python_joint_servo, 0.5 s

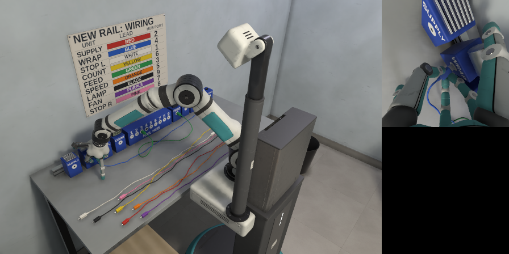R joints -38 34 91 -23 33 137, 635 378 61, 45 8 -89, 13 -99 -2, 11, tips 0 -13 146, 101 -33 138, 7 12 146, -8 11 145, -101 -33 138. Torso joints 543. Base. Camera -408 812 969, 57 -60 -57, -72 -69 1
arm.servo_j([-0.657, 0.587, 1.585, -0.397, 0.581, 2.399])
arm.gripper.move(0.011)
arm.move_thumb(0.000, -0.013, 0.146)
arm.move_index(0.101, -0.033, 0.138)
arm.move_middle(0.007, 0.012, 0.146)
arm.move_ring(-0.008, 0.011, 0.145)
arm.move_little(-0.101, -0.033, 0.138)
torso.move(0.543)
base.move(0.000, 0.000, 0.000)

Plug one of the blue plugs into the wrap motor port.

arm.servo_j([-0.643, 0.615, 1.538, -0.379, 0.592, 2.366])
arm.gripper.move(0.010)
arm.move_thumb(-0.001, 0.015, 0.124)
arm.move_index(0.090, -0.029, 0.145)
arm.move_middle(-0.005, -0.011, 0.129)
arm.move_ring(0.006, -0.010, 0.128)
arm.move_little(-0.090, -0.029, 0.145)
base.move(0.000, 0.000, 0.001)
